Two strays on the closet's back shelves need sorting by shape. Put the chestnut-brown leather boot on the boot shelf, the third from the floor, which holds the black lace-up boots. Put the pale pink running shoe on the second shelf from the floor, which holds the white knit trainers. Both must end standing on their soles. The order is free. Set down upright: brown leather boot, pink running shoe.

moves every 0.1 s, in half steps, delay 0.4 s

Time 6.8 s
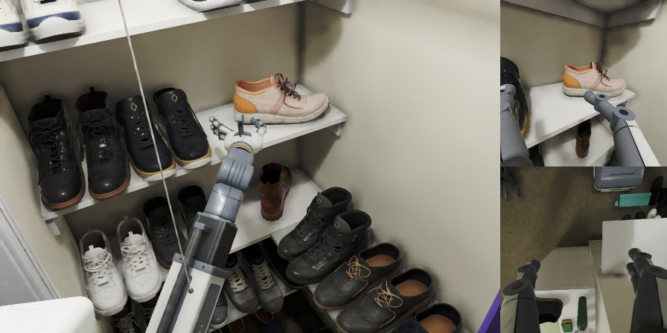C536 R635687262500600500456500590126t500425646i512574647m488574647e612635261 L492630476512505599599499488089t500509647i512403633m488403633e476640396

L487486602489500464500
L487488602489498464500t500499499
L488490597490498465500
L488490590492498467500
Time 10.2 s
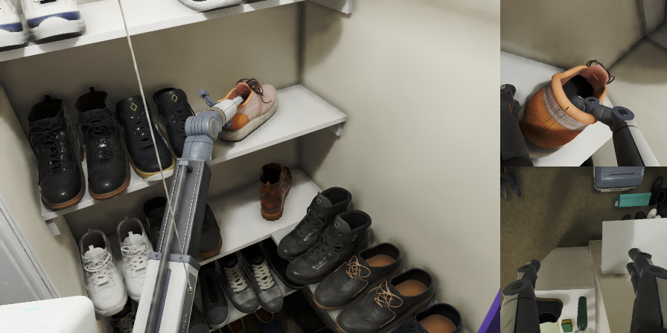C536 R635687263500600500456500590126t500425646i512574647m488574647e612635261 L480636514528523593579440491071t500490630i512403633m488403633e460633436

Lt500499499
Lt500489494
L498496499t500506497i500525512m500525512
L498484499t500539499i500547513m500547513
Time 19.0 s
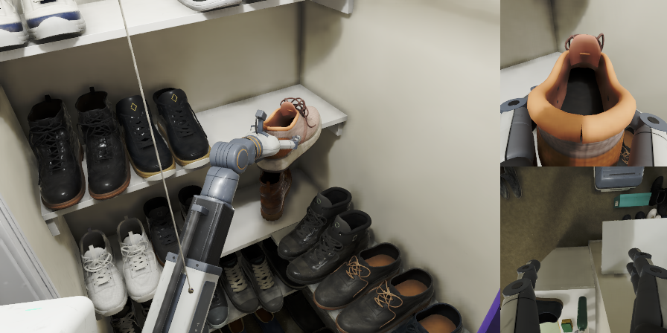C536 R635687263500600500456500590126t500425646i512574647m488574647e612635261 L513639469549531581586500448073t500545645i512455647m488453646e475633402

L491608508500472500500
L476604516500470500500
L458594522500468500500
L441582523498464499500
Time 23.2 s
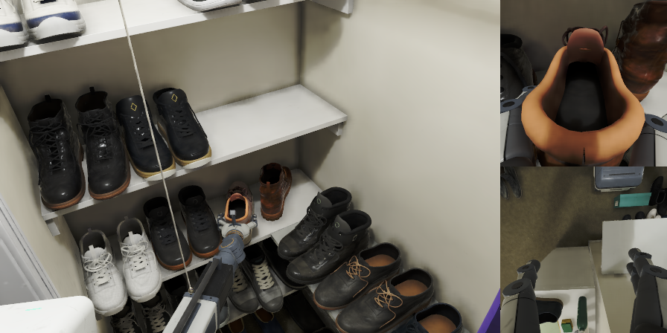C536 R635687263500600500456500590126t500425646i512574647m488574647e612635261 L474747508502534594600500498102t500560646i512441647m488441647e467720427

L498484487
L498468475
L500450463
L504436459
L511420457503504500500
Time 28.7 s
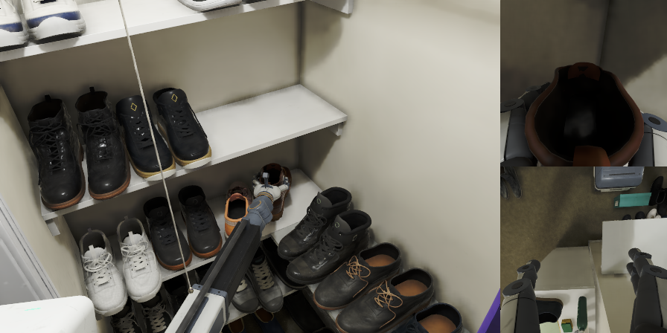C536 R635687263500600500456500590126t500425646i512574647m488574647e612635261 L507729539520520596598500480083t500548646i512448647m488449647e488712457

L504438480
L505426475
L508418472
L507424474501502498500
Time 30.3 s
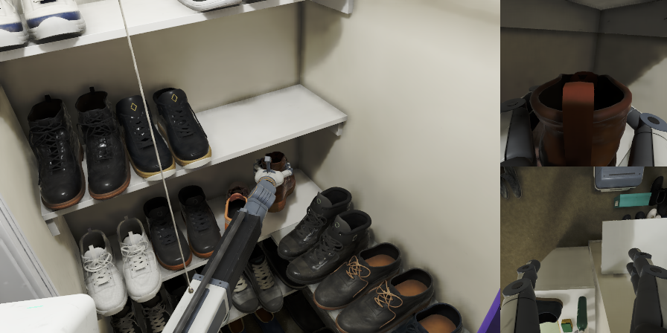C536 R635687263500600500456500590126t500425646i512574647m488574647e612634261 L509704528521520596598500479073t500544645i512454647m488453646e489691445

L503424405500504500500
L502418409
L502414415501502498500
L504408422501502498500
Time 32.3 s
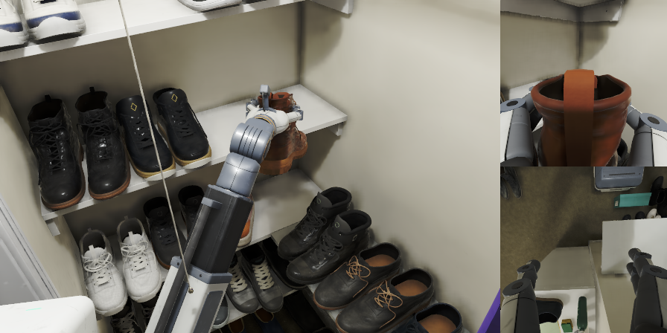C536 R635687263500600500456500590126t500425646i512574647m488574647e612635261 L510615465526521594596499474073t500544645i512454647m488453646e485615392

L455454580503488500500
L454484587501498498500
L453510592501506498500
L454536590503512500500
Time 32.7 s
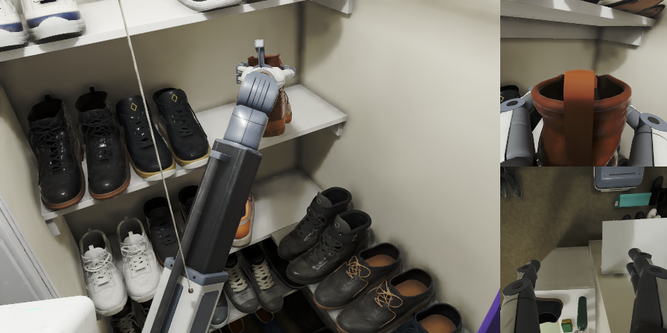C536 R635687263500600500456500590126t500425646i512574647m488574647e612635261 L503592476507521597600500493073t500544645i512454647m488453646e490596402

L457554584503516500500
L460570574501518498500
L465580562500518500500
L472584548500516500500
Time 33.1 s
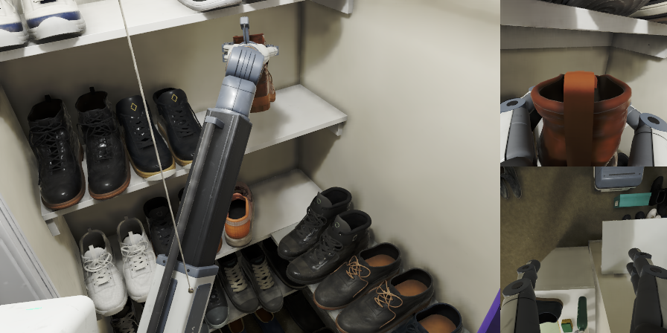C536 R635687263500600500456500590126t500425646i512574647m488574647e612635261 L494588495504521598600500496073t500544645i512454647m488453646e485592418

L480582533501512498500
L486570517501508498500
L491556508
L495550506499502502500
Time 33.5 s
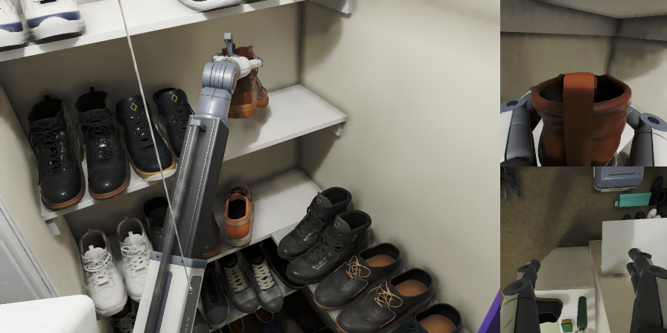C536 R635687263500600500456500590126t500425646i512574647m488574647e612635261 L487603512516521596599500484073t500544645i512454647m488453646e472605433

L498540506499502502500
L497534503
L497528503
hold
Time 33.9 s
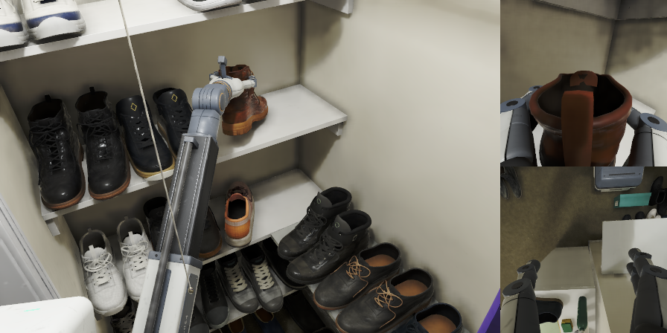C536 R635687262500600500456500590126t500425646i512574647m488574647e612635261 L484618517522520595597499477073t500544645i512454646m488453647e466619438

hold
hold
hold
L499506504t500474496i500519499m500521498
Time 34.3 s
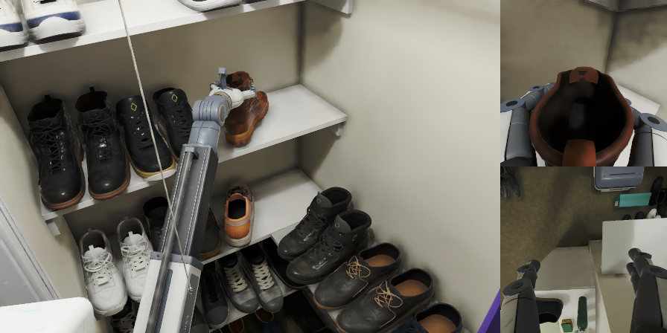C536 R635687262500600500456500590126t500425646i512574647m488574647e612635261 L483625517523519595597501476073t500544645i512454646m488453647e465625437

Lt500491499i500507500m500507500
Lt500501500i500499500m500499500
Lt500502500i500498500m500498500
L497502503t500502500i500497500m500497500
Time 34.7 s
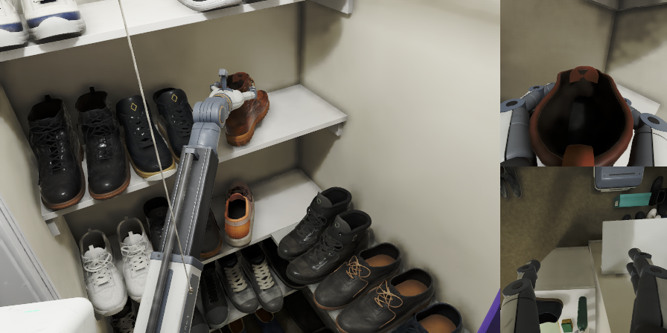C536 R635687262500600500456500590126t500425646i512574647m488574647e612635261 L483625517523519595597500476073t500544645i512454646m488453647e465626437

Lt500502500i500496500m500496500
Lt500511500i500488500m500488500
Lt500517500i500488500m500488500
Lt500516500m500492500
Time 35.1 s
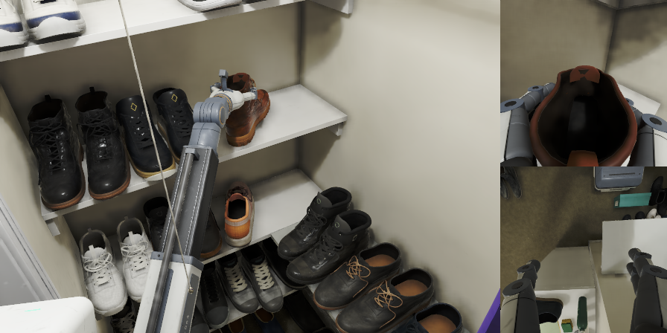C536 R635687262500600500456500590126t500425646i512574647m488574647e612635261 L484626517523520595597500476079t500548645i512453646m488451647e465626438

Lt500512499i500496500
hold
hold
L497496497t500501500
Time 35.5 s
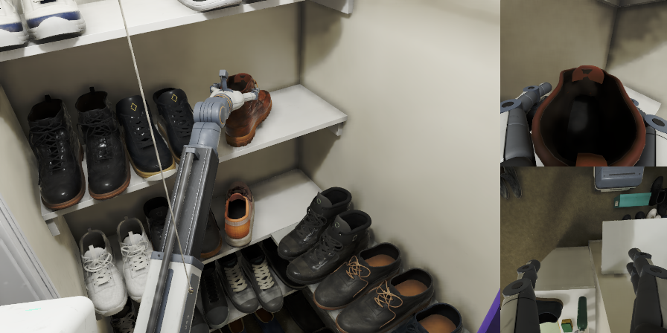C536 R635687263500600500456500590126t500425646i512574647m488574647e612635261 L483626518523520595597500476099t500558645i512443646m488442647e465626438

L494492482t500499501
L489484464t500497501
L486478443t500494501
L483474428t500494501
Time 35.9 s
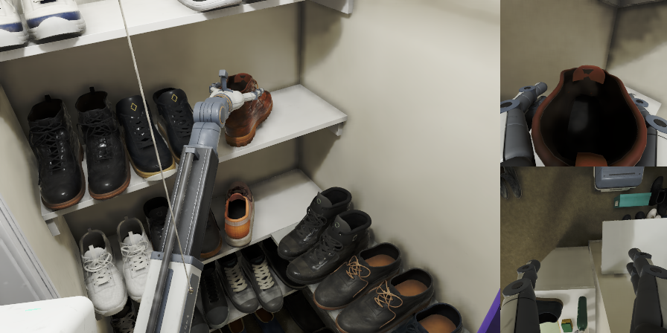C536 R635687263500600500456500590126t500425646i512574647m488574647e612635261 L483627518523520595597500476113t500569644i512439646m488439647e465626438

L480470409t500495501
L478468397t500497500
L480468394
L484468399
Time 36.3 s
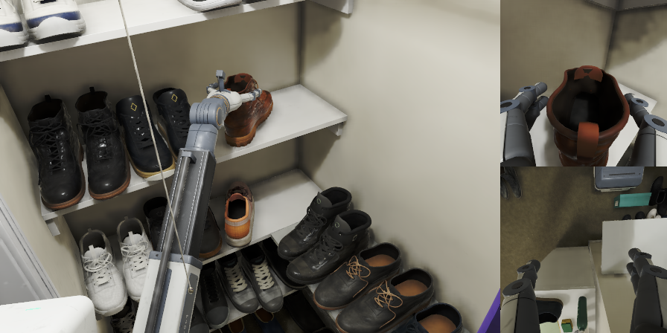C536 R635687263500600500456500590126t500425646i512574647m488574647e612635261 L482624511523520595597500476111t500567645i512439646m488439647e464624432

L488474416
L494480437
L497488466
hold
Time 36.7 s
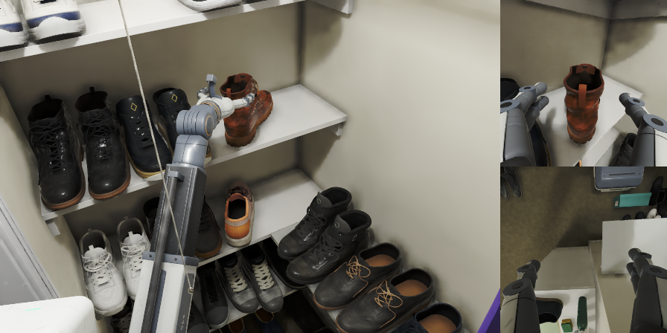C536 R635687262500600500456500590126t500425646i512574647m488574647e612635261 L478618491523520595597500476106t500562645i512439646m488439647e460621413

L498498499
hold
hold
hold
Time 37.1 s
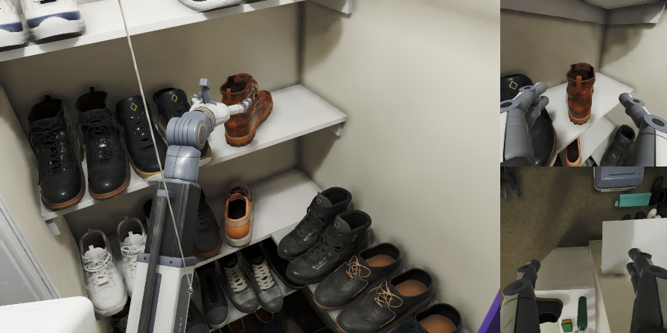C536 R635687262500600500456500590126t500425646i512574647m488574647e612635261 L477614477523520595597500476106t500562645i512439646m488439647e459618401

hold
hold
hold
hold
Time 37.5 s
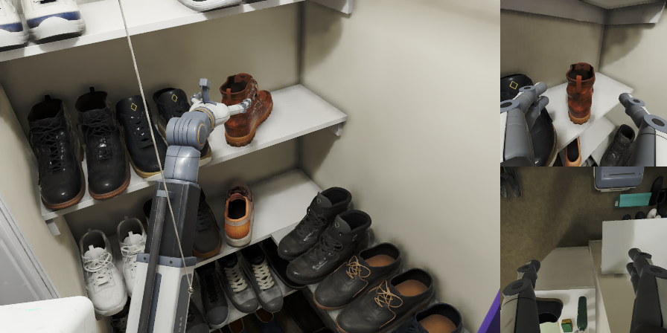C536 R635687263500600500456500590126t500425646i512574647m488574647e612635261 L477614477523521595597500476106t500562645i512439646m488439647e459618401

hold
hold
hold
hold
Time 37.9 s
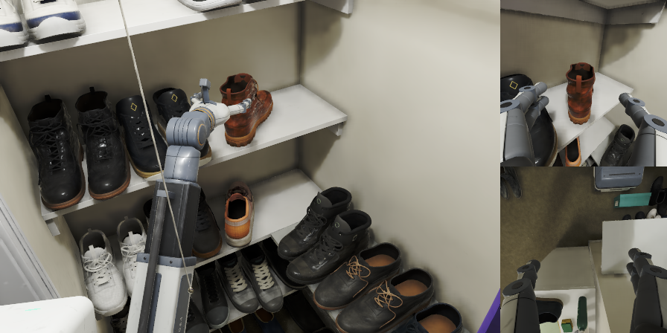C536 R635687263500600500456500590126t500425646i512574647m488574647e612635261 L477614477523521595597500476106t500562645i512439646m488439647e459618401

done
